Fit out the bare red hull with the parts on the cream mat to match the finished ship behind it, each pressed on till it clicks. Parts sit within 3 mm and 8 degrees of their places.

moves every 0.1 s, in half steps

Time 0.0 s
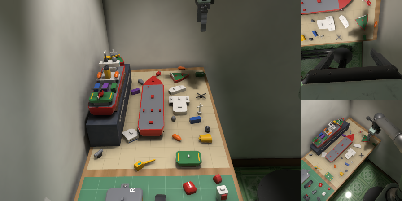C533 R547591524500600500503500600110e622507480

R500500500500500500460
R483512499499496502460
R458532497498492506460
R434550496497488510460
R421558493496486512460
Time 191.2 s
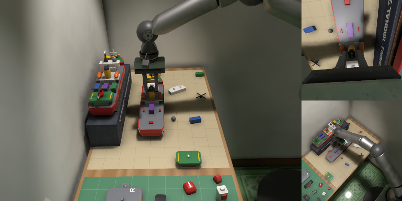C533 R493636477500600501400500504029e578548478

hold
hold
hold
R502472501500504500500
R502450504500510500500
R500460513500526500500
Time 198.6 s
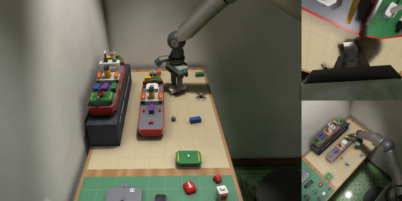C533 R520657514500600500454500589036e587542493

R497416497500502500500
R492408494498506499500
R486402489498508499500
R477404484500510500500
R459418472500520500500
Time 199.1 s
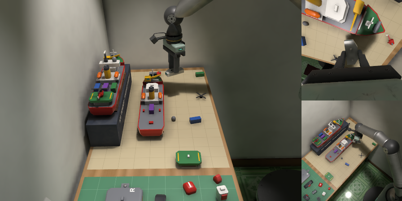C533 R516632511499600500461500592035e593531489

R442438458500530500500
R429466448500538500500
R423492443500542500500
R422518444500540500500
R432534450500536500500
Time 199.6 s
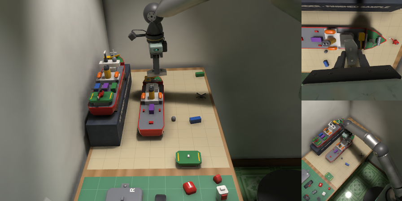C533 R497628496500600500497500600035e583541479

R460546470500522500500
R483550489
R496532499499502502500
hold
hold
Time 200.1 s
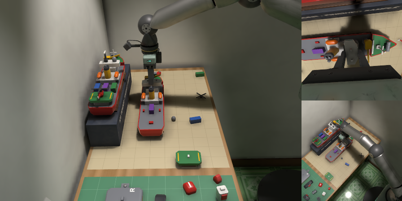C533 R493636494500600499504501600035e577549477

hold
R500498500502498504500
R501496498502498507500
R501500498501498506500
R500506500
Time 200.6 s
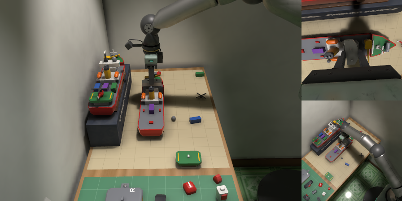C533 R493636494496600500502500600035e579546477

R499508502
R500508500
R500510500
R500510500
hold
hold
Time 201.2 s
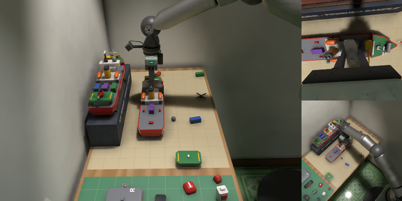C533 R493637494496600500502500600035e579547477

R499508502500500500510
R499508502500500500509
hold
hold
R500498500
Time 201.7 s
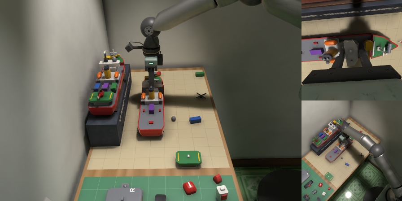C533 R493638494496600500502500600044e578548477

hold
hold
R501472498500498500500
R503448500500490500500
R503454500503470500500
R503476500501452498500
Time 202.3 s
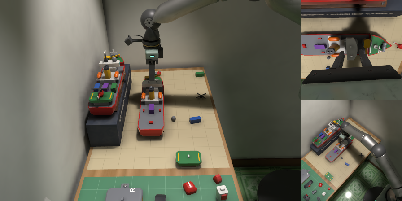C533 R493631494496600500496500600044e580544477

R501492498501442498500
R501496498501440498500
R501500498503442497500
R502500501503442497460
R501500498501442498460
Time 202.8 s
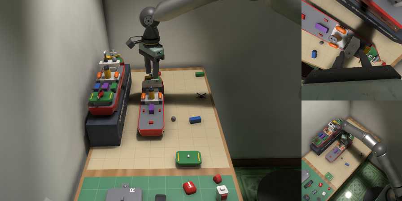C533 R494629493498600500440499580029e581545480

R503502497501440498471
R503502500501440498500
R501504498501444498500
R501516498500454500500
R500526500500464500500
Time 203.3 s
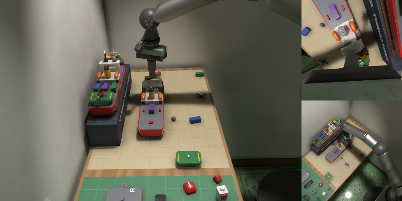C533 R494631493499600500407499538000e581546483

R500520500501480498500
hold
R500500500500500500500
hold
hold
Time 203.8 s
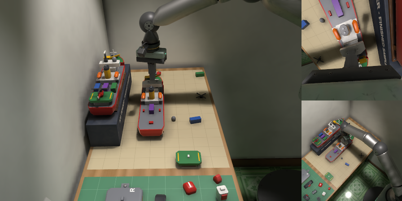C533 R494633493500600501404499530000e580547484

R500506500498500499500
R500514500
R499516502
R500512500
R500508500
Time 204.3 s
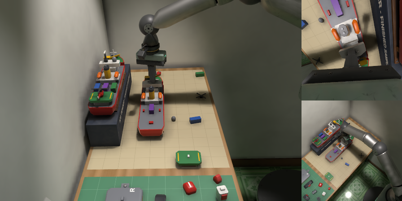C533 R494636493500600500404500529000e580549484

R500508500
hold
hold
R500512500
R500518500
R500524500
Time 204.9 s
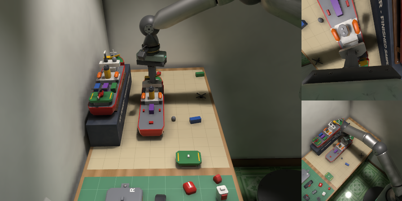C533 R494637493500600500404500530000e579549484

R500532500498500499500
R500536500
R500540500
hold
hold
R500524500
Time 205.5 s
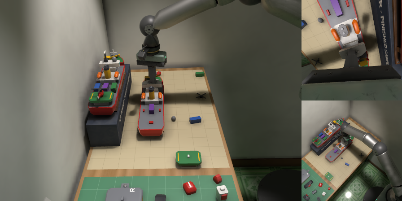C533 R494637493500600500404500530000e579549484

R500510500
R500506500
hold
hold
R509484492500498500500
R521466481500494500500
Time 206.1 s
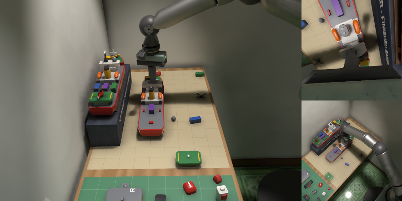C533 R495636493501600500404501529000e580548484

R541482461499486502500
R559516443500478500500
R570534433500476500500
R572534430500476500540
R571534431500476500540
